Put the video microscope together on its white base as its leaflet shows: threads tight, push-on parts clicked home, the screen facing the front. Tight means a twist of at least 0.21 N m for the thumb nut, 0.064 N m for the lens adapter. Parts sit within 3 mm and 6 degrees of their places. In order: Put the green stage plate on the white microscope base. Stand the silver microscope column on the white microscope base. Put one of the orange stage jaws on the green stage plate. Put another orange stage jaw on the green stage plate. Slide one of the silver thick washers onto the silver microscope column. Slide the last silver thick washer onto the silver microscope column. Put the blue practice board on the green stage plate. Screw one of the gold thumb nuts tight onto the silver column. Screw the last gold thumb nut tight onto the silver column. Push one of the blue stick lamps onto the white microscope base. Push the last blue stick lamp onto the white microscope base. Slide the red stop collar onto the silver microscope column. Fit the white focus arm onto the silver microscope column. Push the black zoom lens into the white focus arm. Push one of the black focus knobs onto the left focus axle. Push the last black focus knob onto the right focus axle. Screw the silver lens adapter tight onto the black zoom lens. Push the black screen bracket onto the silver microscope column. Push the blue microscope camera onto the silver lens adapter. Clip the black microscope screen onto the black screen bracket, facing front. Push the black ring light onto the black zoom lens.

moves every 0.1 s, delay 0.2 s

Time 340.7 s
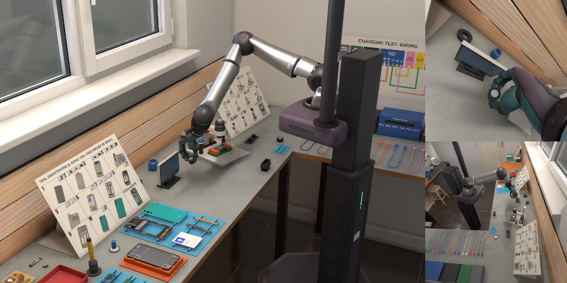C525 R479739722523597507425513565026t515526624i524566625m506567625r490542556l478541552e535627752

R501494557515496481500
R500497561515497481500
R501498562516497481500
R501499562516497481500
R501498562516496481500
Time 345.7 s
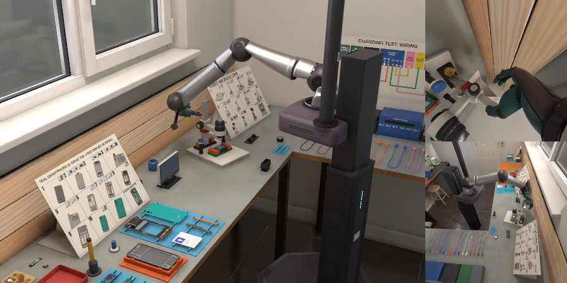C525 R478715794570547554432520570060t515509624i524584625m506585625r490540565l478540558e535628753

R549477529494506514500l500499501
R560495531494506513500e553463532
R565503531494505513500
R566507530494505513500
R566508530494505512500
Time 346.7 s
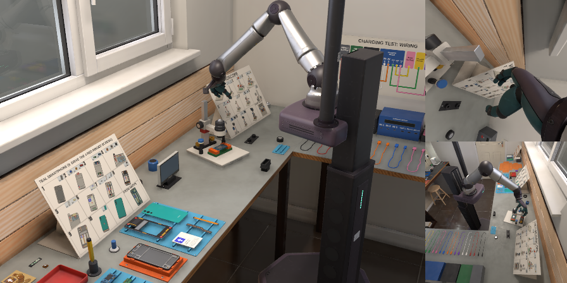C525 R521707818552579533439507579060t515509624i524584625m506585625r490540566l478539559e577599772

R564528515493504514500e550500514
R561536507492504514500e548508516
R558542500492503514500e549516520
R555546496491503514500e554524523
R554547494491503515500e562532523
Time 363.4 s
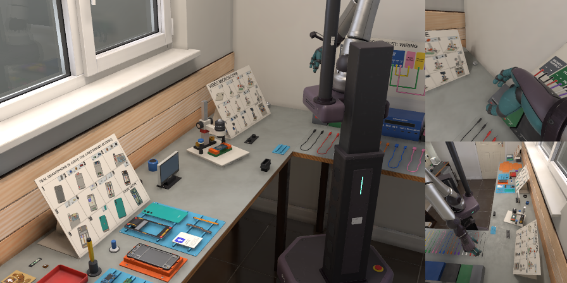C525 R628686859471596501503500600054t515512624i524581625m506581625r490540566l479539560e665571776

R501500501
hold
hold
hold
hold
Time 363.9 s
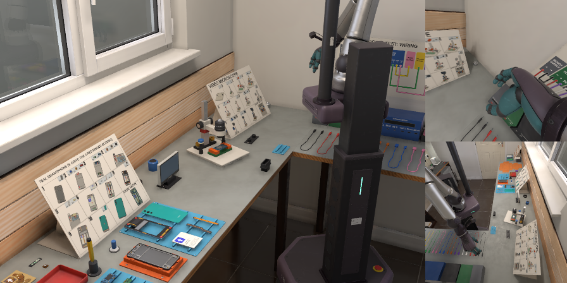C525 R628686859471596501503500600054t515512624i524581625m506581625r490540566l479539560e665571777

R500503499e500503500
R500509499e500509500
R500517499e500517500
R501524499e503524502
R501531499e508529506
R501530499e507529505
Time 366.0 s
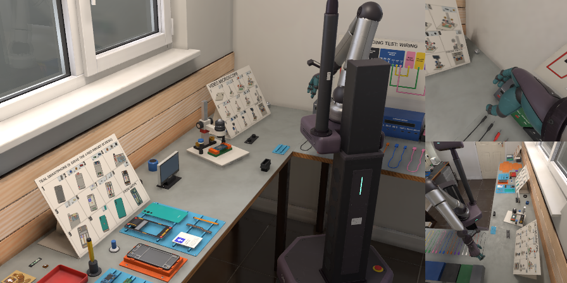C525 R628720859471596501503500600054t515512624i524581625m506581625r490540566l479539560e665604776

R499487502500498499500t500493500i500508500m500507500
R494492515500493497500
R487504530500487494500
R483514543500483492500
R480519549501481490500
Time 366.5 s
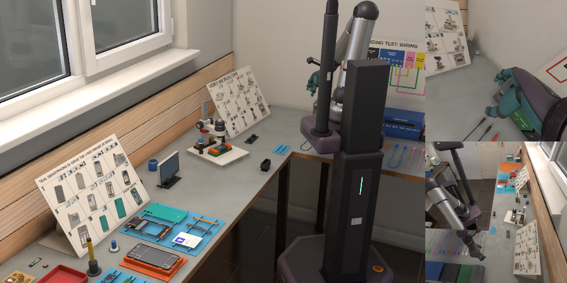C525 R626717863474596499496500600068t515506624i524589625m506588625r490540566l479539560e660604779

R479520550502480489500
R477520550503480489500
R476520549504480489500
R475521549505480489500
R475521549505480490500
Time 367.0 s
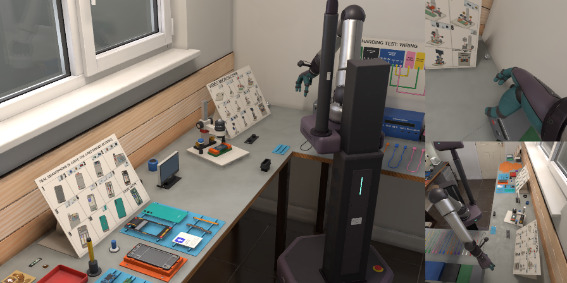C525 R618726884489599496467501595068t515505624i524589625m506588625r490540566l479539560e652613801

R474521549506480490500
R474521550507480490500
R472521549507480490500
R471522548508480491500
R468522548509481491500
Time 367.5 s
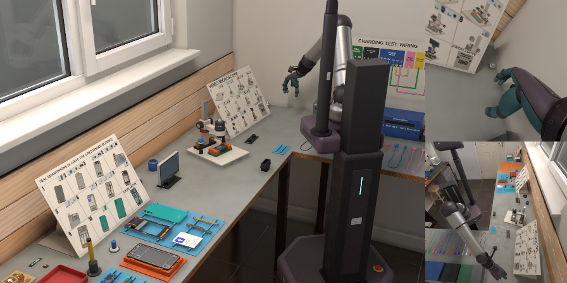C525 R607735906505600503441501581068t515505624i524589625m506588625r490540566l479539560e645628819

R466523547510481491500
R464523547511482491500
R463523546512482491500
R463522545513483492500
R467520540512484494500
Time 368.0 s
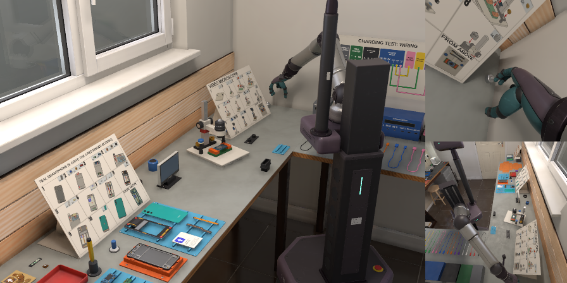C525 R593745927516597519421501561068t515505624i524589625m506588625r490540566l479539560e635649832

R473518534510487495500
R483516522507491497500
R491513511
R498509503
hold
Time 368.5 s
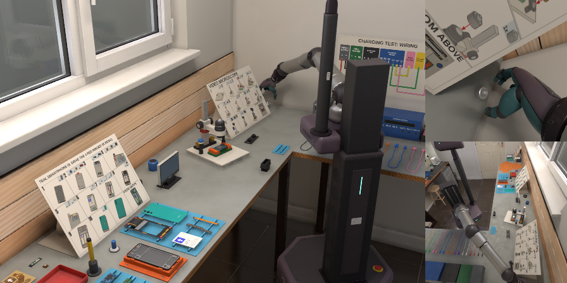C525 R582753941518592533411501546068t515505624i524589625m506588625r490540566l479539560e628669838

hold
hold
hold
R501503498t500513500i500487500m500488500
R501509496501500500500
R501518496t500512500i500488500m500488500
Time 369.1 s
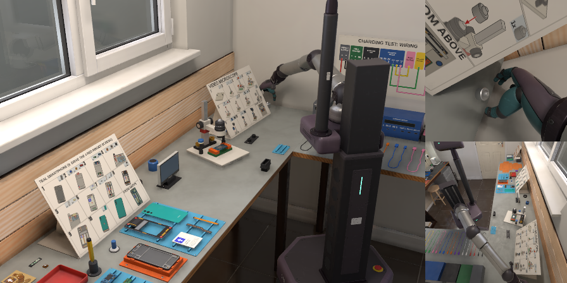C525 R582755941518592534411500546062t515508624i524586625m506585625r490540566l479539560e629670838

R500523496t500510500i500488500m500489500
R501521497t500509500i500488500m500489500
R501516498t500510500i500493500m500490500
R501508499t501500500i500499500m501500500
Rt501507498i499498499m500499499r500500499l500500499
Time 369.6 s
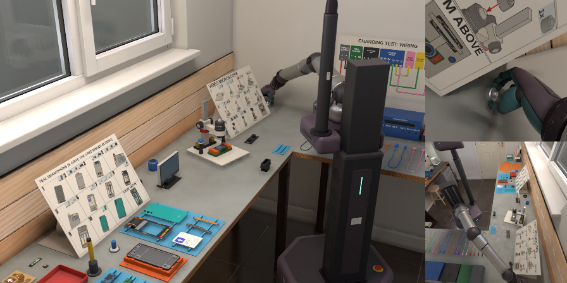C525 R581762940518592535411500546030t514523625i524567626m506568625r490540566l479539560e629674839

Rt502514496i499494498m500494497r500500497l500500497
Rt502519495i498491498m500491497l501500497
Ri499492498r500500497
Ri499491498m500491497r500500497l501501498
Rl501500498
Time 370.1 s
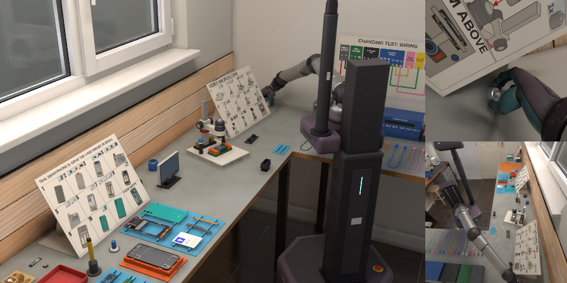C525 R581764940518592535411500546029t514524624i524567625m506568625r490540562l479540556e629675839

Rr500500497l500500498
hold
Rt503518495r500501497l500500498
R501497498
R502489497l500501498
R505475493501500501500
R510458487502500502500t501512497i499493498m500493498r500501499
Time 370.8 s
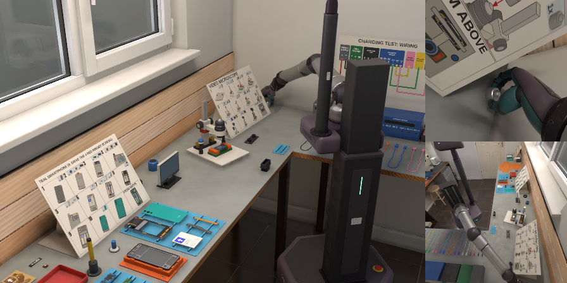C525 R581763940518592535411500546028t515524624i524567625m506568625r490540558l479540553e629674839

R514444480502500503500l500501499
R517437475502500503500r499501499
R517436471502500504500t501515497r499501499l500501499
R515437467502500504500t501517496i498492498m499492497r500502499
R508443460502499504500t502519495i498491498m499491497
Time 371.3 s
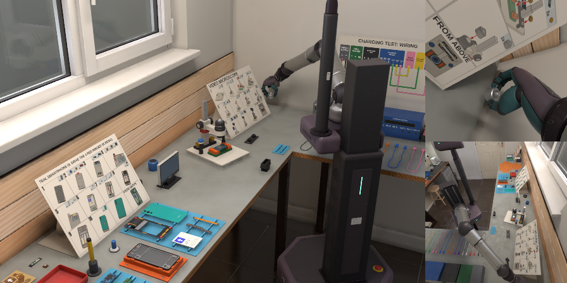C525 R587742932515591538411495546029t515524624i525567625m506568625r490542556l478542551e638650833

R498453451502499503500r500501500
R488465443502499503500
R479477437502500503500
R474485435502500503500
R472489434502500503500
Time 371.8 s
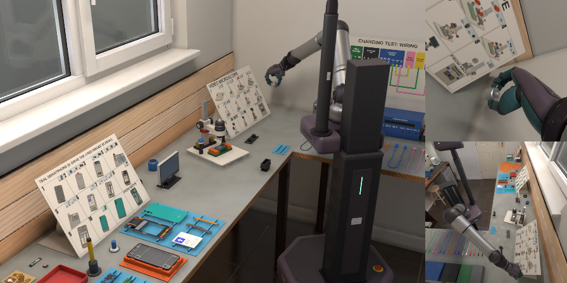C525 R585723912509591541412489545028t515524624i524567625m505568625r490543556l478542551e646628819

R472491434502500503500
R471491434502500503500
R472491434502500503500t501518495e483476467
R472491435502500503500
R472491435
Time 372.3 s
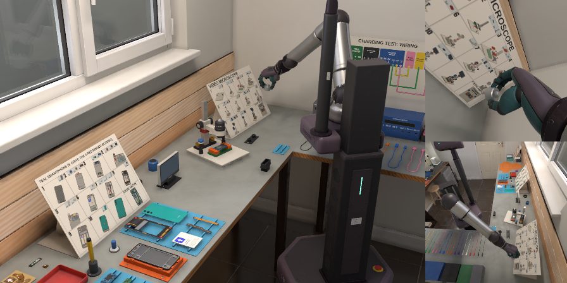C525 R572719884505589544412483545028t515524624i524567625m505568625r490543556l478542551e640615805

R472491435502499502500
R471491434502499503500
R472491434502500503500
R472491434502500503500
R472491434502500503500
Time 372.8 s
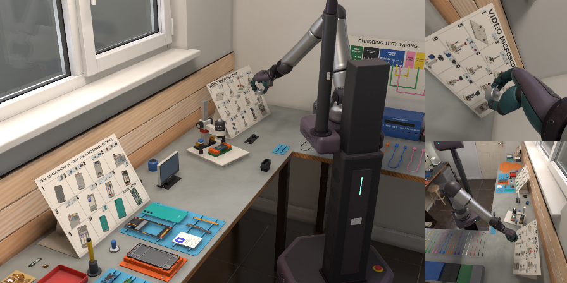C525 R560715857501588547413478543028t515524624i524567625m505568625r490543556l478542551e631607789

R471492435e488493471
R469493436t500518495e488495476
R466494438499500499500
R462497440498500497500
R459499442497501496500
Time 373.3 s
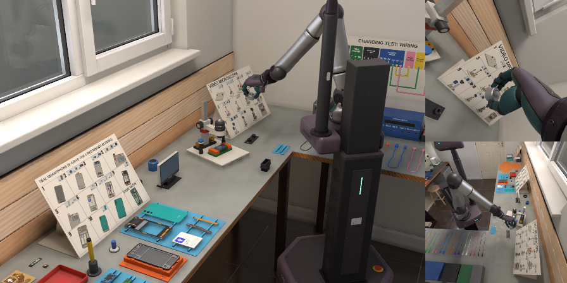C525 R546712830499587549413475543028t514524624i524567625m505568625r490543556l478542551e625604777

R457501443495501494500
R455502444494501493500
R454503444493501492500
R454504444493501492500t501515497i499492498m501492498
R454504445493501492500t501517496i499491497m501491497
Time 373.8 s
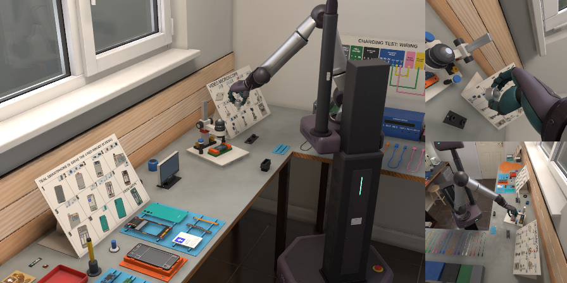C525 R528713806507590543412485546028t514524624i524567625m505568625r490543556l478542551e613607774

R458503449494501492500t501518496
R463503455495501493500t501515496i499493498m500492497
R473505466496501495500t501513498i499495499m499494498
R485509481
R494510492t502513498
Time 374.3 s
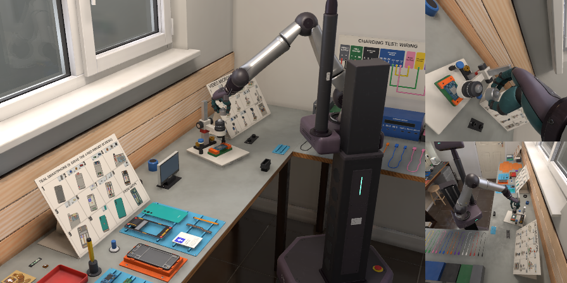C525 R511715785518592536412499548029t514524624i524566625m506568625r490543556l478542551e598615775

Rt502513497i499494499
hold
R501500499
hold
hold
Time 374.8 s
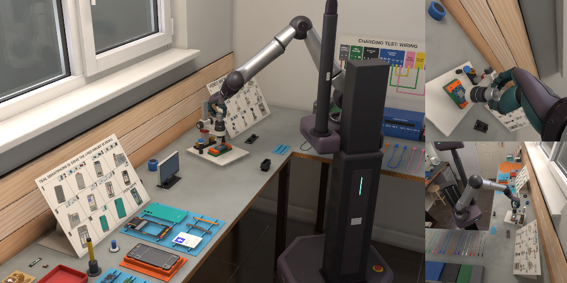C525 R509717783519592535412500548029t515524624i524567626m506568625r490543556l478542551e595618775

hold
hold
hold
hold
R502499500
hold
hold
hold
R501499500
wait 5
R501499500
R501499501
R501500501
R501501501
R501502500
R501503499
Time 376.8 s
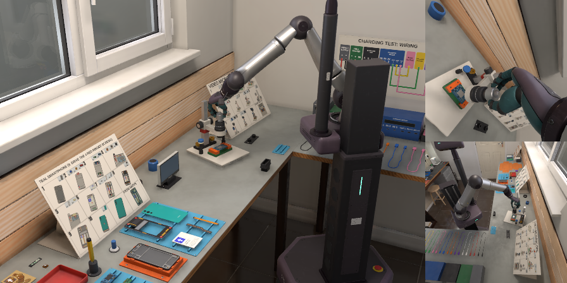C525 R509718783519592535412500548029t515524624i524567626m506568625r490543556l478542551e595618775

R501504499
R501504499
R501503500
R501503500
Rt502514497i498493498m500493498
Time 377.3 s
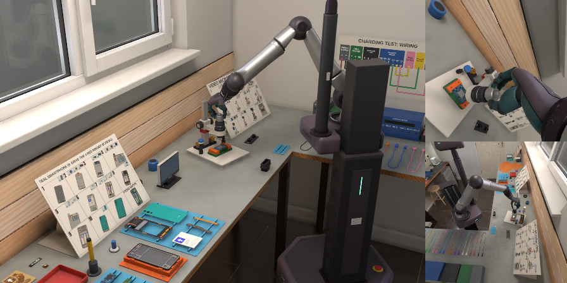C525 R509719783519592535412500548029t515524624i524567626m506568625r490543556l478542551e594618775

R501501500
Rt502516496i498492498
Rt501515497i499493498
R501499500t501516496m500493497
Rt501517496i499492498
hold
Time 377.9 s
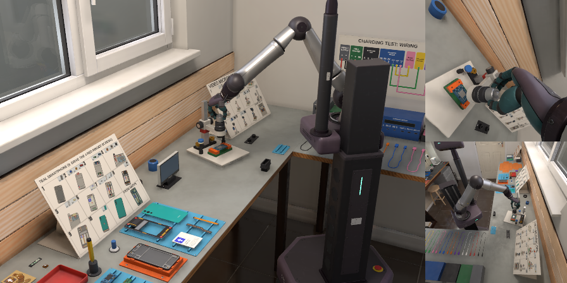C525 R509720783519592535412500548030t515522625i524567625m506567625r490543556l478542551e594618775

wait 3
Rt501512497i499494498m500495498
Rt500504500i500498500m500499500
Rt500499500i500501500m500501500
Rt500497500i500504500m500503500
Rt500495500i500507500m500505500
Ri500507500m500506500r500500503l500499501
Rt500499500r500497506l501498505
Rr500499504l500499504
Rt500502500m501500500r500498505l500500504
R502500500498500502500i499499500r500499505l501499504
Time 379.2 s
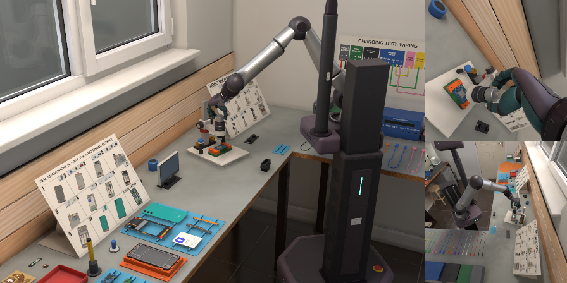C525 R509720783519592535412500548042t515518625i524575625m506574625r490541560l478540554e594618775

R502500501495500503500r500498503
R502500502490500506500r500500502l501499503
R503500502486500508500
R503501503483500509500l500500501
R504501503482500510500
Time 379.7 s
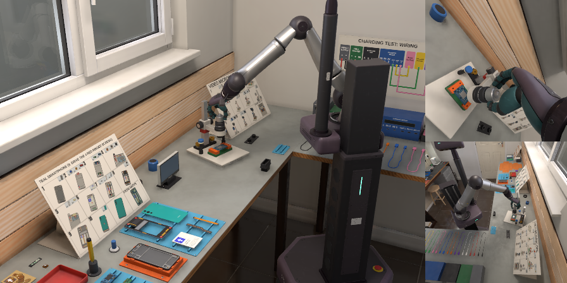C525 R509720784515595528412500548040t515519625i523574625m507574625r490540565l479539559e597617778

R503501503484500509500
R503500502486500508500
R502500502490500506500
R502500501493500504500
hold
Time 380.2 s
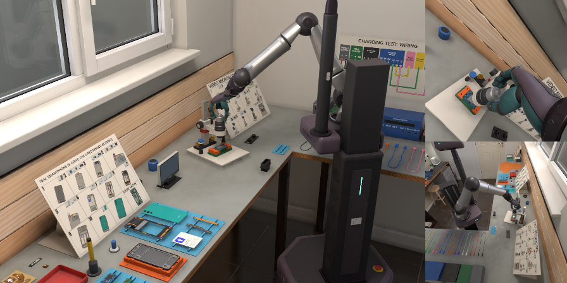C525 R510721784502600505412500548040t515519625i523574625m507574625r490540566l479539560e604615783

R501500500498500501500
R501499499
hold
hold
R503499501t500502499i500499500m500499500
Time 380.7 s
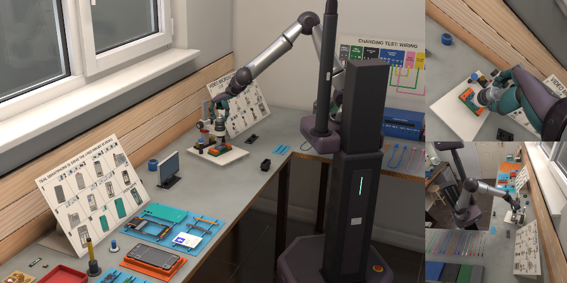C525 R510721784500600500412500548040t515519625i523574625m507574625r490540566l479539560e604615784

R508499506t500505499
R513499513t501512498i500495499m500495499r500500498l500500498
R507499517t500504500i500498500m500498500r499500500l500500499
R497500517t501510498i500494499m499495499r500500498l500501498
R490500505t500509498i500493499m499495499r500500497l501500497
R489500492t499494501i500501500m500501501r500500501l500500501
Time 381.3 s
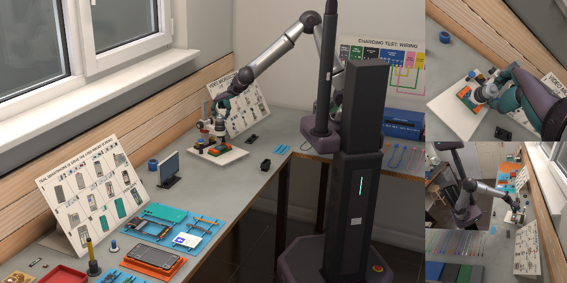C525 R512721788500600500412500548028t516528624i523571625m507571625r490540565l479539558e606615786

R489499480t500490502r500500502
R488499475t502490502l500500502
R488499475t505495501r500500501l500500501
R490499478t507502500
R502499481t506506500
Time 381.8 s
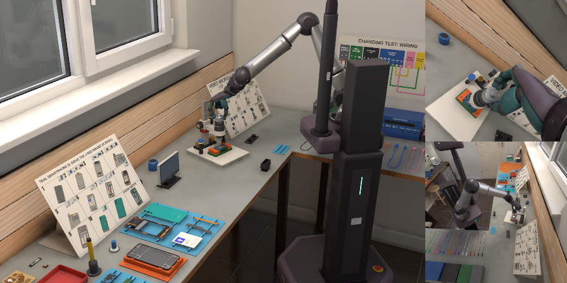C525 R507721784500600500412500548040t511516625i523570625m506571625r490540565l478539559e602617785

R514499485t503505500
R518498496t499504500e510490491
R516499509
R514500519
R514500523m499496499
